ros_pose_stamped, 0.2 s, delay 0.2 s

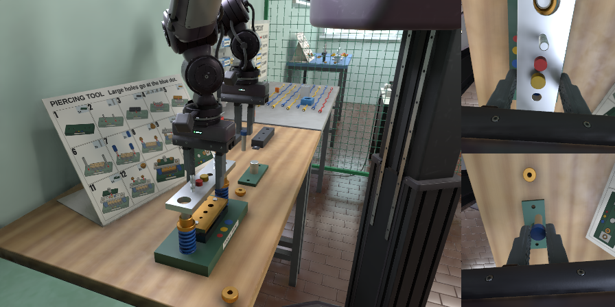R 237 -203 160, 0 0 -100, 85 -52 0, 19. L 363 -2 130, 0 0 -100, 85 -53 0, 52. Base. Camera 422 571 427, -17 -90 -39, -98 19 0
right_pose: {position: {x: 0.2371, y: -0.2029, z: 0.1602}, orientation: {x: -0.873, y: -0.488, z: -0.001, w: 0.001}}
right_gripper: {position: 0.0187}
left_pose: {position: {x: 0.3628, y: -0.0022, z: 0.1296}, orientation: {x: 0.875, y: 0.484, z: 0.000, w: 0.002}}
left_gripper: {position: 0.0519}
base: {forward: 0.0000, left: 0.0000, turn_left: 0.000}

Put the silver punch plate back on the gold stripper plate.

right_pose: {position: {x: 0.2380, y: -0.2044, z: 0.1599}, orientation: {x: -0.873, y: -0.487, z: -0.001, w: 0.001}}
right_gripper: {position: 0.0003}
left_pose: {position: {x: 0.3622, y: -0.0019, z: 0.1103}, orientation: {x: 0.875, y: 0.483, z: 0.000, w: 0.001}}
left_gripper: {position: 0.0418}
base: {forward: -0.0001, left: 0.0000, turn_left: 0.000}
